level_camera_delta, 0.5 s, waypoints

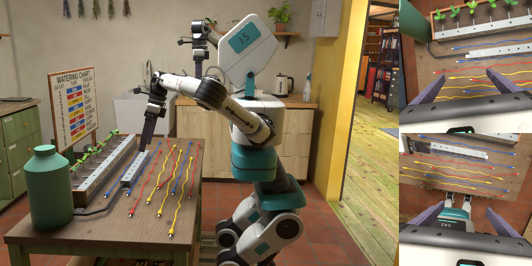R -2 185 1454, 0 100 0, 4 0 100, 128. L -208 379 1172, -26 96 -10, 1 11 99, 128. Base. Camera 570, 0 27 96, 100 -1 0

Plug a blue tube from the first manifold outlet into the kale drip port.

R501503492496501497500 L409560522514510561500 B500500500
